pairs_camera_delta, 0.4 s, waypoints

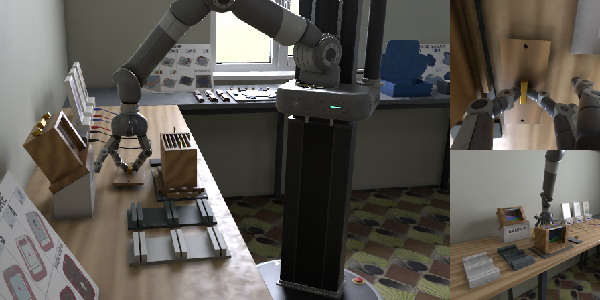R -305 48 1714, -6 96 29, -99 -2 -12, 8, tips 0 -19 175, 30 98 175, 0 12 176, -30 103 174. Base. Camera 596, 2 -96 -29

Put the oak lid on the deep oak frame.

position x=+1 y=-80 z=-24 rotation rx=+0.0 ry=-0.7 rz=+0.0 grip=-8 thumb thumb_x=+0 thumb_y=+11 thumb_z=-4 index index_x=+0 index_y=-4 index_z=+1 middle middle_x=+0 middle_y=-18 middle_z=-8 ring ring_x=+0 ring_y=+5 ring_z=-4 | base forward=+0 left=+0 turn_left=+0.0
